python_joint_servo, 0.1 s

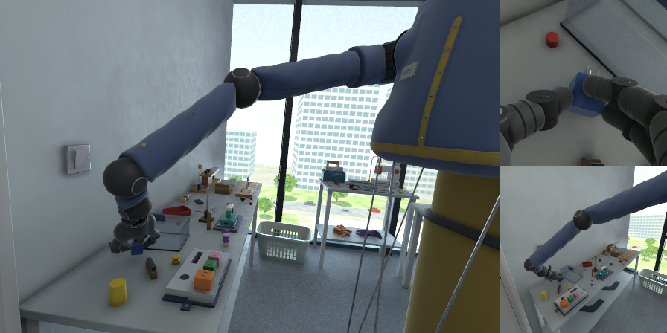R joints 78 -2 -132 46 -79 -16 -66, 935 -193 72, 20 -66 -72, -84 -49 22, 17, tips 0 -21 175, 15 9 173, -15 29 179. Torso joints 937. Base. Camera 700 582 464, -16 -98 -15, -99 15 7
arm.servo_j([1.354, -0.037, -2.303, 0.801, -1.375, -0.283, -1.155])
arm.gripper.move(0.017)
arm.move_thumb(0.000, -0.021, 0.175)
arm.move_index(0.015, 0.009, 0.173)
arm.move_middle(-0.015, 0.029, 0.179)
torso.move(0.937)
base.move(0.000, 0.000, 0.000)

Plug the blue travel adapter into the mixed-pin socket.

arm.servo_j([1.374, -0.026, -2.293, 0.831, -1.394, -0.282, -1.146])
arm.gripper.move(0.002)
arm.move_thumb(0.000, -0.006, 0.170)
arm.move_index(0.015, 0.008, 0.172)
arm.move_middle(-0.015, 0.004, 0.171)
